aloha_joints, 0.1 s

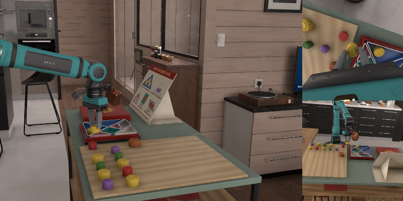R joints -28 0 105 0 76 -13, 577 275 100, 0 -1 -100, -66 75 -1, 35. Camera 666 -1063 512, 10 97 -23, 99 -10 1
[-0.492, -0.007, 1.824, -0.008, 1.328, -0.228, 0.32]

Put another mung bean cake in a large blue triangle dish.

[-0.614, 0.064, 1.748, -0.001, 1.332, -0.108, 0.31]
